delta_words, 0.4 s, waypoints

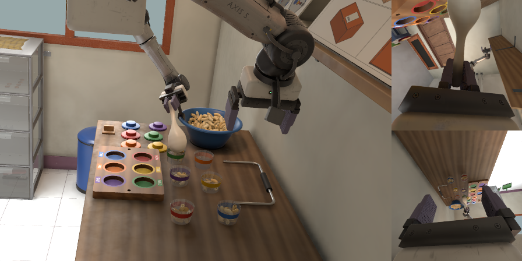R 153 302 796, -5 95 31, -99 0 -16, 94. L -16 600 1626, -10 16 -98, 84 -52 -17, 18. Base. Camera 775, 5 39 92, 99 -13 0

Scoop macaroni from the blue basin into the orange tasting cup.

R right 0 tipnear 1 cw 1 L left 12 up 53 near 25 tipaway 19 cw 1 tipright 10 close 18 B500500500
